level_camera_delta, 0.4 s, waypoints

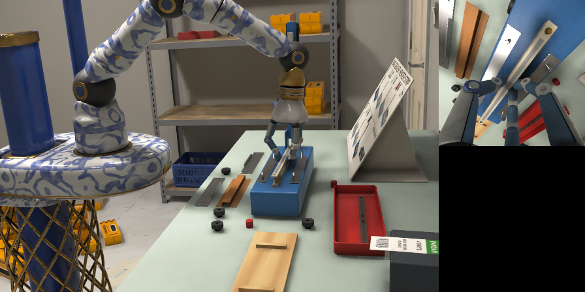R 141 408 1267, -12 99 -6, 96 10 -25, 9, tips 0 -18 146, 6 7 144, -7 6 144. Base. Camera 1367, -2 28 96, 100 7 0

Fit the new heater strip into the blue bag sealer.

R500509500501500500491t500511495i497493497m504493497 B500501500
